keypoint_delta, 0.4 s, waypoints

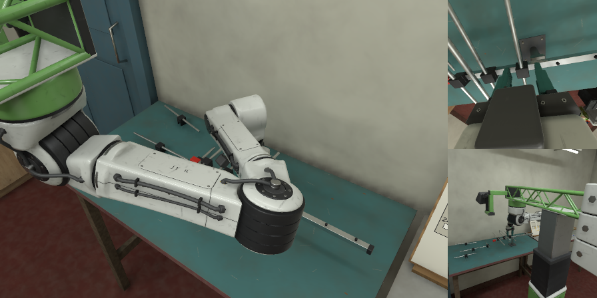R 30 725 703, 0 100 0, 79 0 -61, 50. Base. Camera 1656, -4 65 76, 100 5 0

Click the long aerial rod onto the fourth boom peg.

R477443522494499493503500507 B500500500
